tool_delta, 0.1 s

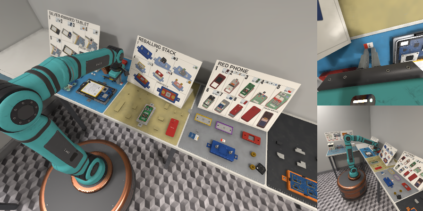R -225 768 716, -5 100 2, -41 0 -91, 9. Camera 780, 5 82 57, 100 -6 0

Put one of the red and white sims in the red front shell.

R510500501500500500501
